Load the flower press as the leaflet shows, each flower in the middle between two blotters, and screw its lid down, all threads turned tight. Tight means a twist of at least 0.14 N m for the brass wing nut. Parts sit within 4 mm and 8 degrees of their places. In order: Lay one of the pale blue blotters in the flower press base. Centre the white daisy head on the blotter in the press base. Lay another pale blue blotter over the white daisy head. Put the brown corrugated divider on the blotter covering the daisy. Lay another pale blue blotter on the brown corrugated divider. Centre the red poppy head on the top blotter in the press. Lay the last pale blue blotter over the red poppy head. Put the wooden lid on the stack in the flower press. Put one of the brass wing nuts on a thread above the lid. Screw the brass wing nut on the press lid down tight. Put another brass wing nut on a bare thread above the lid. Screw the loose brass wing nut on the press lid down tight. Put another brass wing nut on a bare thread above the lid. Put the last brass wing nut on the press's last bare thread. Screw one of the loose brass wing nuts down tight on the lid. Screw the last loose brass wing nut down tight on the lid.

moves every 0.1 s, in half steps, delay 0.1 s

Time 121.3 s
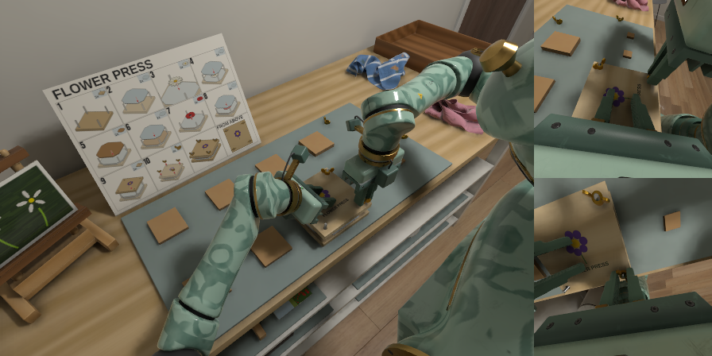C546 R545636361500600500583500555029e602587406 L527634364565559548559500419030e462628277

hold
hold
R500492500 L500504500
R501480503 L500488500
R509470513 L494476498494496505500
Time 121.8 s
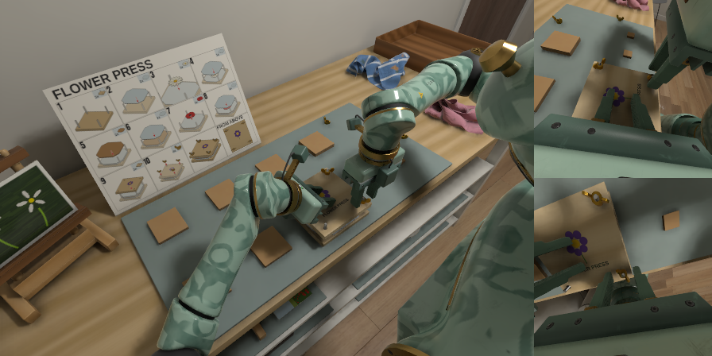C546 R545635361500600500584500555036e602587406 L527634364565560547559500419030e462628277

R522464530500502500500 L487470494487486507500
R538470554500504500493 L476476490481478509506
R549484572500504500500 L465480485478476510500
R556494584500504500500 L453486481476474511500
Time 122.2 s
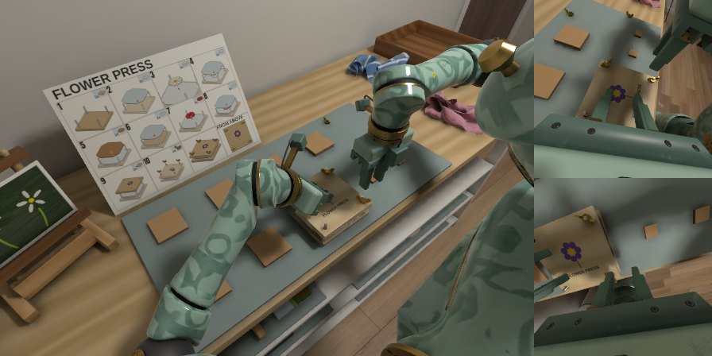C546 R551629370500600500585500553029e610583407 L523629362556568548568495427036e459623279

R559498585500504500500 L444490477476474511500
R559500585500506500500 L439496475476474511500
R557500587 L439498475476474511500
R557500587503504499500 L441500473474472511500
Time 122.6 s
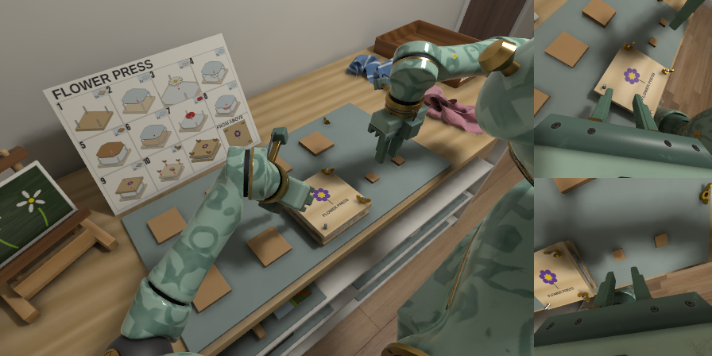C546 R563628388499600499587501550029e632581406 L511627357541580544582489443036e454614277

R557500587503504499500 L443498474474472511500
R557500587500506500500 L441500473476474511500
R557500587500506500500 L441498473476474511500
R557502585 L442498472476474511500
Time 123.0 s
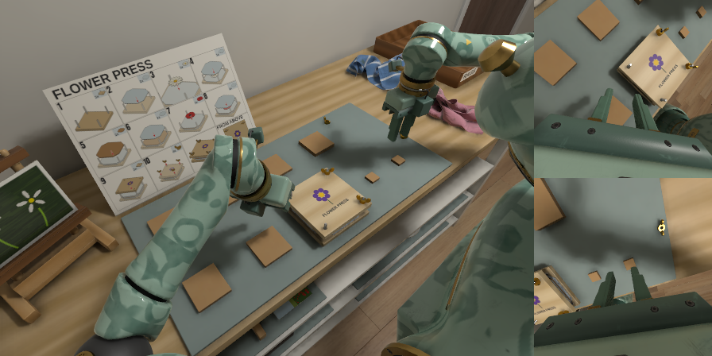C546 R575629407499600499588501547029e647581402 L498627352526590535592488463036e450605275

R554508582503504499500 L444498472476474511500
R545522571503506499500 L444498472476474511500
R532538552 L444498472474472511500
R520542531500504500500 L442498472474472511500
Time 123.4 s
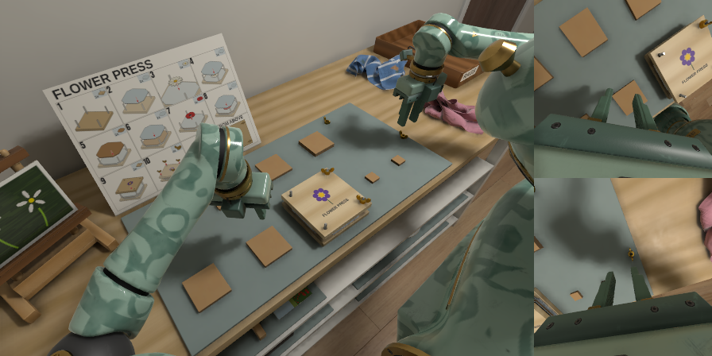C546 R586632423500600500590500544029e654582398 L486627346513597522598490484036e448597273

R509536513 L442496472475474513500
R503522503 L446494473477476512500
L453496475478478510500
L460496479483482507500
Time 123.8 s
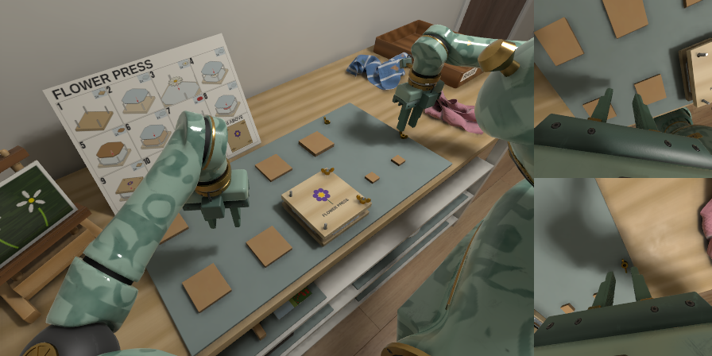C546 R588638426500600499590501543029e655584397 L474626341503600506600497504036e447589272

L471498485
L482498490497496501500
hold
L499498497
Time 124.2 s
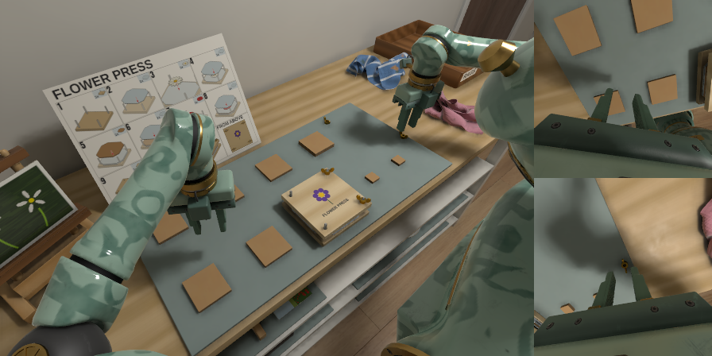C546 R588638426500600499590500543029e655584397 L468626338500600500599500511036e446586271

hold
hold
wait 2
R502508501502496501500
R503518503502492501500
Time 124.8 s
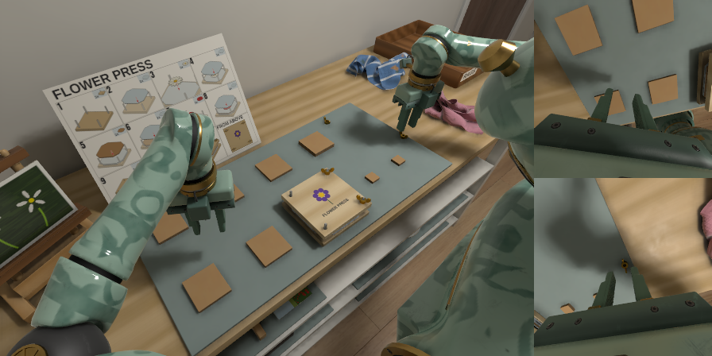C546 R588638426500600499590501543029e655584397 L468626338500600500599500511036e446586271

R505528504500490500500
R503534503500492500500
R502532501500494500500
R503524499
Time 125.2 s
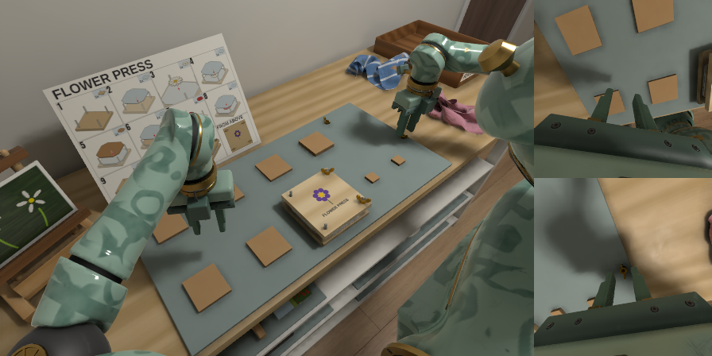C546 R588644427500600500587500548029e655586397 L468626338500600500599500511036e446586271

hold
R501502498
hold
R500500500500500500472
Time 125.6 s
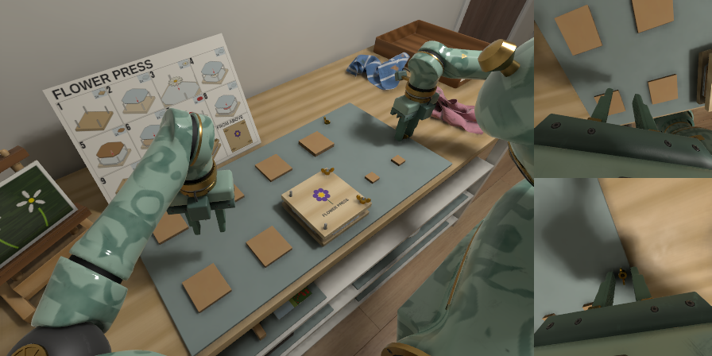C546 R588647427500600500587501550029e655586397 L468626338500600500599500511036e446586271

hold
hold
hold
R501490498
R501476498
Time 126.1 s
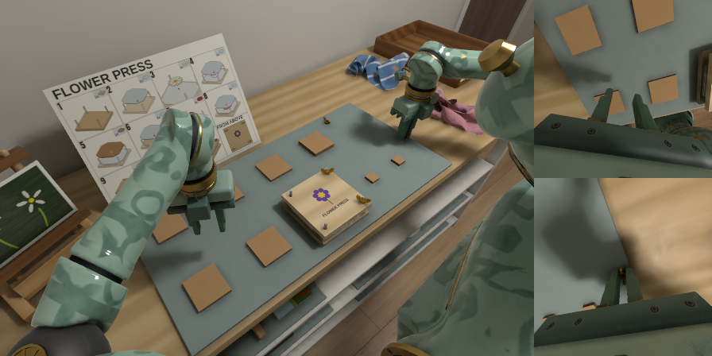C546 R588647427500600500587500550013e655587397 L468626338500600500599500511036e446586271

R499454497500502500500
R495432494500506500500
R482426484500510500500
R461436469500512500500
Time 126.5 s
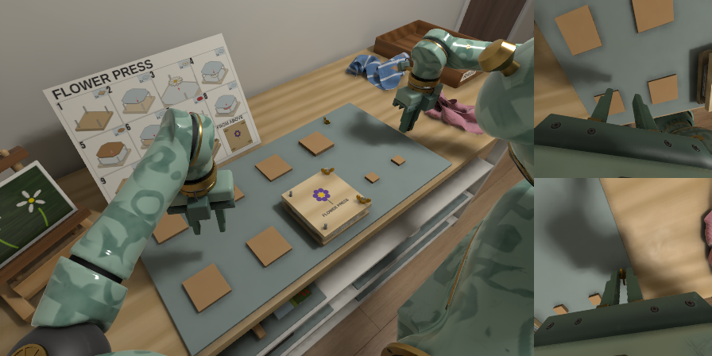C546 R588638426499600500588501548013e655584397 L468626338500600500599500511036e446586271

R439456454501512498500 L500500500
R424474441501510498500
R416488434498510499500
R414496432497510501500e427496526
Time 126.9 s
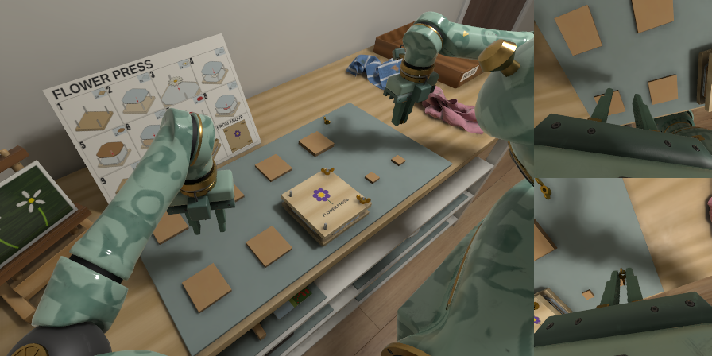C546 R576628417500600501592499540013e647582401 L468626338500600500599500511036e446586271

R414498432499512502500
R414498434500512500500
R414500434500510500500
R414500432499510502500
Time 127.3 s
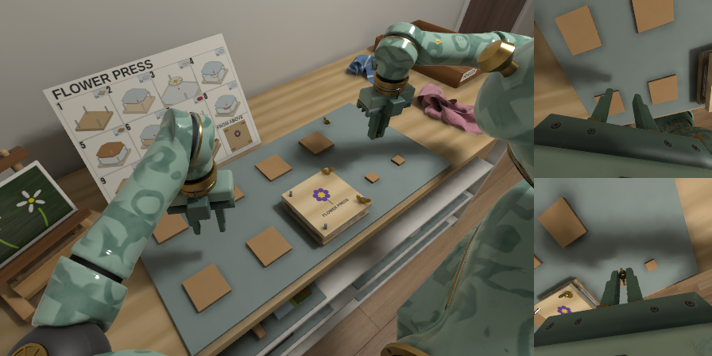C546 R558628403500600500595499532013e630581406 L468626338500600500599500511036e446586271

R414498432499510502500
R414498434499510502500
R414500434499510502500
R414500434500512500500
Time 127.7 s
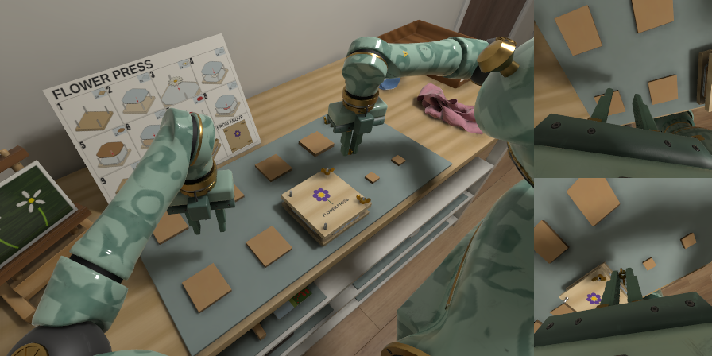C546 R539628389500600500597500525013e609582407 L468626338500600500599500511036e446586271

R414500434500510500500
R414500432499508502500
R420500435499508502500
R427502444499508502500
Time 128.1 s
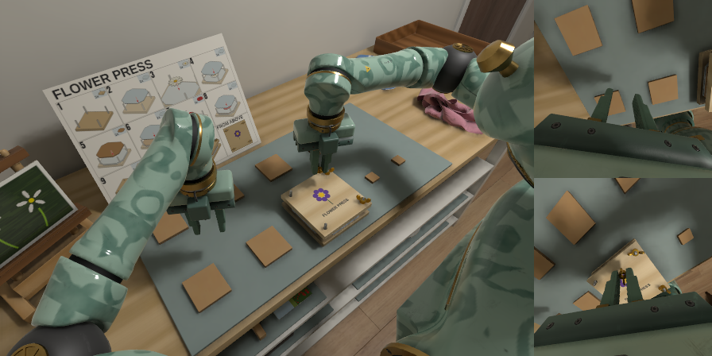C546 R521628374501600500598499518013e587583402 L468626338500600500599500511036e446586271

R444506458499508502500
R465510472499506502500
R483508486502504501500
R495504496
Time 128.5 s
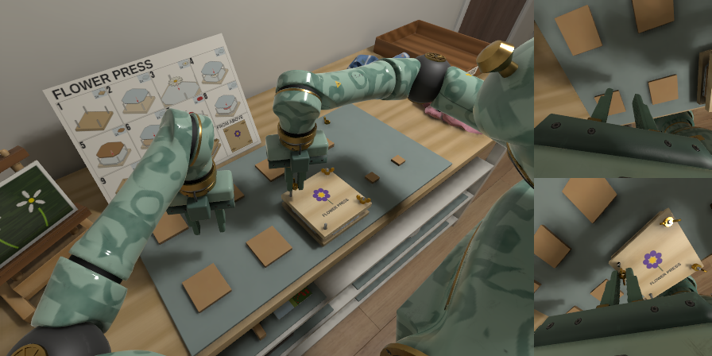C546 R508629364500600500599500512013e574584395 L468626338500600500599500511036e446586271

hold
hold
hold
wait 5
R498502506
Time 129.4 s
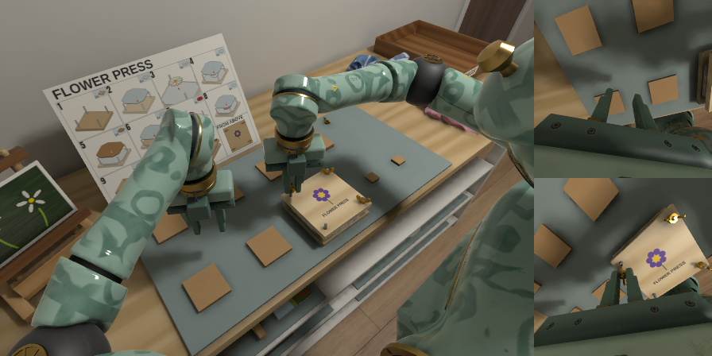C546 R507630364500600500599500512013e573584395 L468626338500600500599500511036e446586271

R498506512
R498508512
R500506508
R501506504
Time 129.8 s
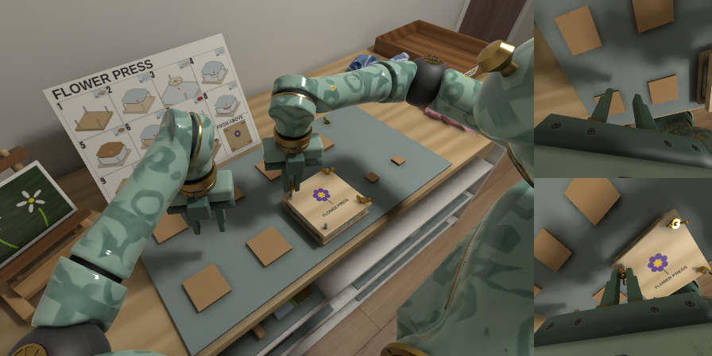C546 R507631366500600500599500512013e573585395 L468626338500600500599500511036e446586271

R502506501
R501508498
R501506498
R500508500
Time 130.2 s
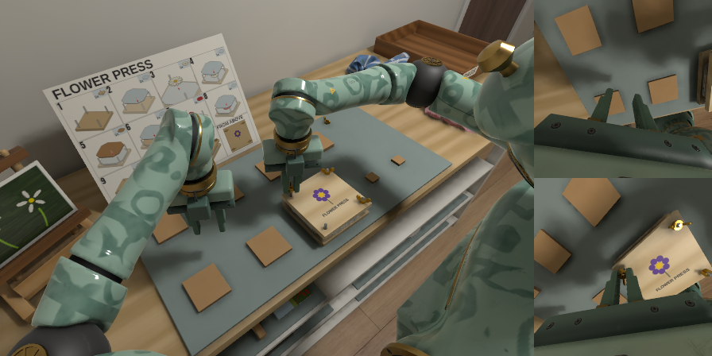C546 R507633366500600500599500512013e574586395 L468626338500600500599500511036e446586271

R502508501
hold
hold
hold
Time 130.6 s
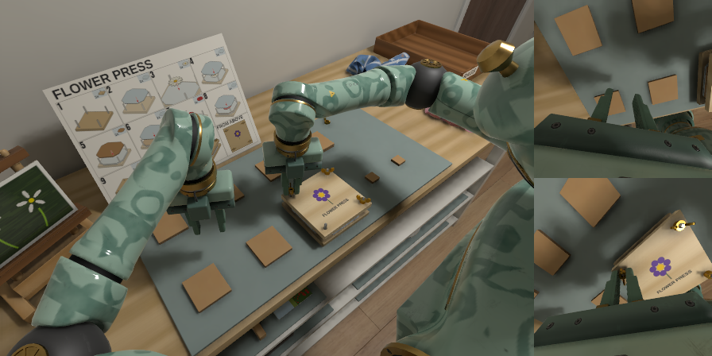C546 R507634366500600500599500512013e574587395 L468626338500600500599500511036e446586271

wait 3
R501498498
hold
hold
R503502499
R503506499
R501508498
R501506498500500500524
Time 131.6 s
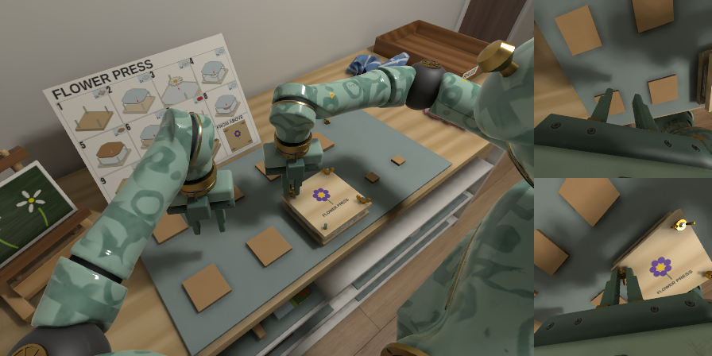C546 R507635366500600500599500512013e574587395 L468626338500600500599500511036e446586271

hold
R502500501
hold
hold
R503486503
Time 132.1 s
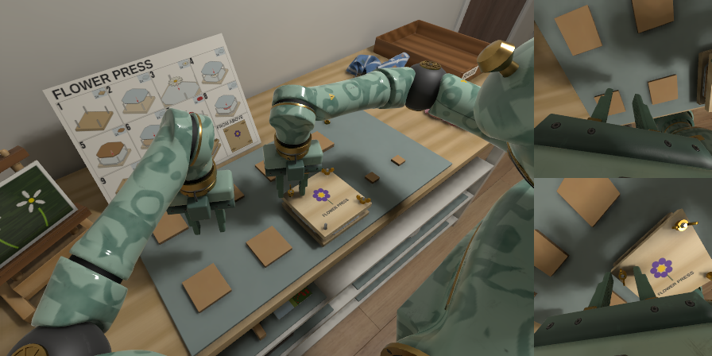C546 R507636366500600500599500512037e574588395 L468626338500600500599500511036e446586271

R505474510500498500500
R515466534499494502500
R525466562499490502492
R533476583500490500500
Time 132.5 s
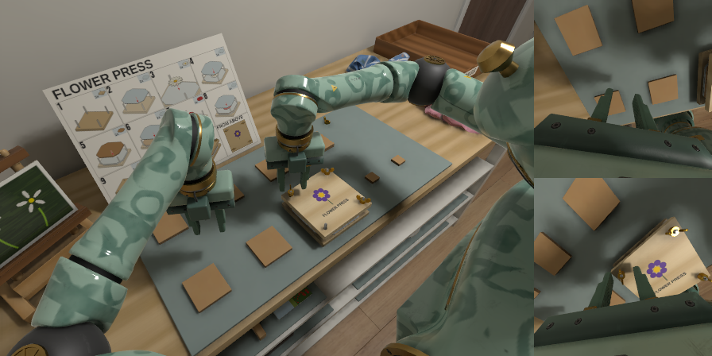C546 R508632370500600500599500514037e576585397 L468626338500600500599500511036e446586271

R538488593500490500500
R539496596500490500500e556496523
R539498598500490500500e550498520
R539498598500490500500
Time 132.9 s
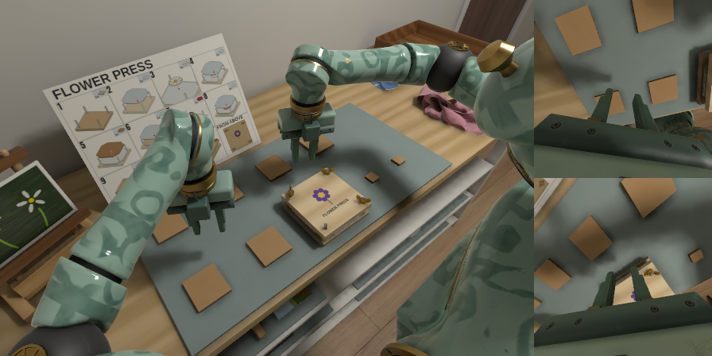C546 R516629389500600500598501521029e588581402 L468626338500600500599500511036e446586271

R539498598500488500500
R539498598502488501500
R539500598502490501500
R539498598502490501500
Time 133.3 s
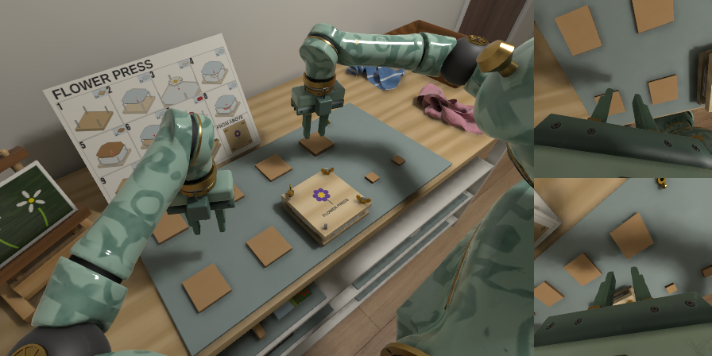C546 R524629410500600499596501529029e597580405 L468626338500600500599500511036e446586271

R539500598500490500500
R539506596500490500500
R536514593502488501500
R529528576502488501500
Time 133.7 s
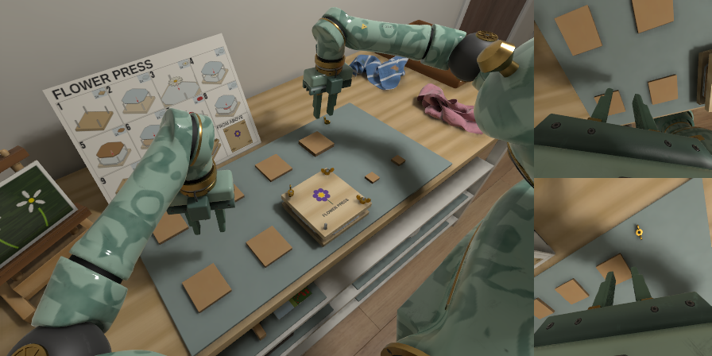C546 R532629432500600499593501536029e601578406 L468626338500600500599500511036e446586271

R523540555503490499500
R511540531503492499500
R505528512
R502514501
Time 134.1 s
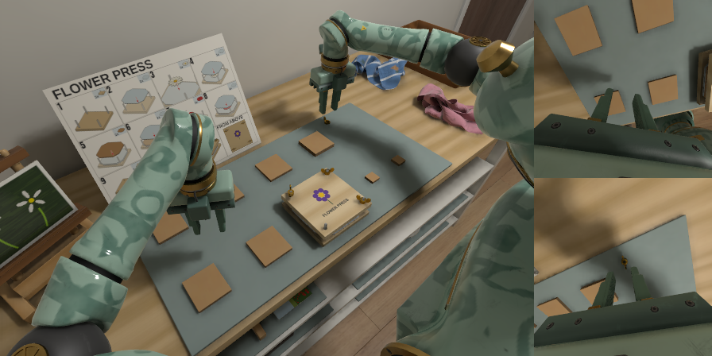C546 R537637444500600499590500543029e599581406 L468626338500600500599500511036e446586271

R501504498
hold
hold
hold
